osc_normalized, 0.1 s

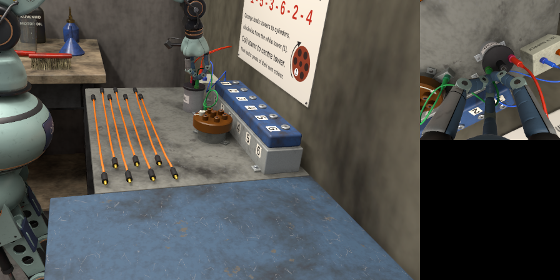R 586 128 141, 17 18 -97, 79 56 24, 0, tips 0 -2 145, 9 4 147, -9 5 147. Base. Camera 192 -1217 552, 30 86 -42, 95 -29 8

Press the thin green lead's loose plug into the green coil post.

[0.002, -0.001, 0.028, 0.000, 0.000, 0.000, 1.00, 0.000, -0.025, 0.009, 0.027, 0.020, 0.016, -0.028, 0.016, 0.014, 0.000, 0.000, 0.000]
